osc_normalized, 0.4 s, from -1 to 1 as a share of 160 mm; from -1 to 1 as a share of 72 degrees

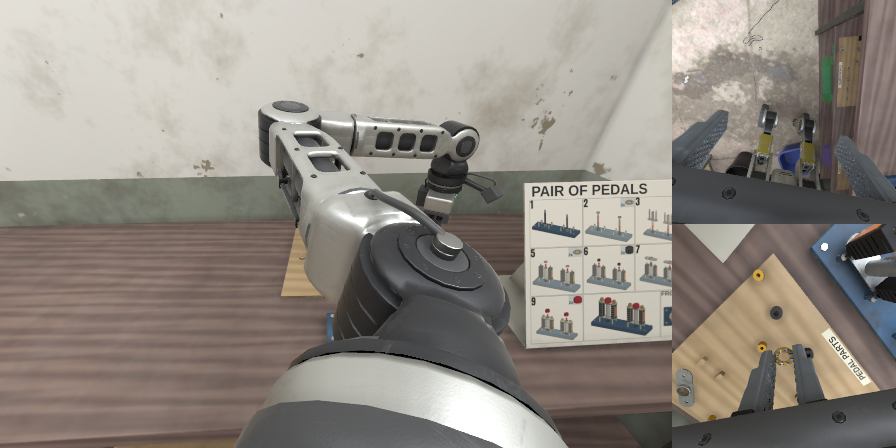R -7 -608 123, 0 -1 -100, 20 98 -1, 19. L 452 108 357, 0 0 -100, 0 -100 0, 110. Base. Head -74 32. Camera 64 -87 456, 23 -82 -52, -96 -27 0

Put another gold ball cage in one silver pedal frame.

[-0.034, 0.457, 0.183, -0.001, 0.001, 0.218, 0.83, 0.000, 0.000, 0.000, 0.000, 0.000, 0.000, -1.00, 0.000, 0.000, 0.000, 0.000, 0.000]
